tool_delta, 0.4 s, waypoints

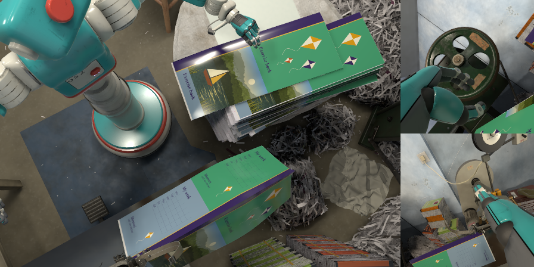R -301 574 15, 95 32 -1, -6 14 -99, 20, tips 37 69 49, 17 94 64, 3 102 67, -12 97 63, -27 82 56. L 158 946 412, 59 57 -58, -38 82 43, 24, tips 10 -14 82, 15 -48 82, 4 -48 82, -6 -26 43, -14 -26 39. Camera 1814, 0 99 16, 100 0 0

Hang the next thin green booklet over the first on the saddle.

R498500500500500500499t501500500i500500500r500500500l500500500 L449567453498503497499t500500500i500500501m500500500r500500500l501499500
